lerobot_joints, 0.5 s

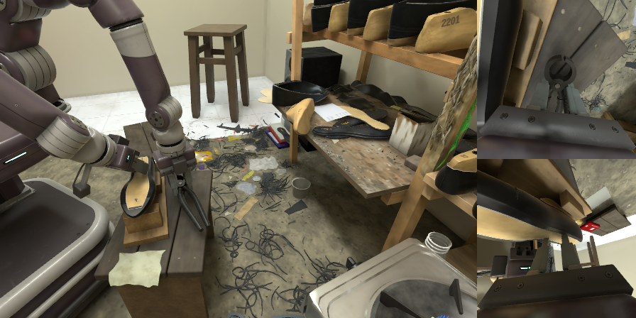R joints -49 17 68 61 80 31 -122, 288 250 395, -12 65 -75, -98 -19 -1, 21. L joints 20 25 45 96 -7 12 -44, 368 306 317, 1 3 -100, 52 85 3, 29. Torso joints 210. Camera 791 -96 785, -42 71 -56, 87 50 -3
{"right_j1.pos": -49.2, "right_j2.pos": 16.7, "right_j3.pos": 67.6, "right_j4.pos": 61.0, "right_j5.pos": 79.8, "right_j6.pos": 31.4, "right_j7.pos": -121.8, "right_grip.pos": 22, "left_j1.pos": 19.8, "left_j2.pos": 25.5, "left_j3.pos": 45.2, "left_j4.pos": 96.2, "left_j5.pos": -6.9, "left_j6.pos": 11.9, "left_j7.pos": -44.3, "left_grip.pos": 31, "t1.pos": 209.7}

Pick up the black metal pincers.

{"right_j1.pos": -49.6, "right_j2.pos": 18.7, "right_j3.pos": 68.1, "right_j4.pos": 59.7, "right_j5.pos": 80.3, "right_j6.pos": 30.2, "right_j7.pos": -122.3, "right_grip.pos": 22, "left_j1.pos": 20.6, "left_j2.pos": -10.3, "left_j3.pos": 70.7, "left_j4.pos": 94.6, "left_j5.pos": -44.6, "left_j6.pos": 12.7, "left_j7.pos": -9.4, "left_grip.pos": 1, "t1.pos": 208.6}
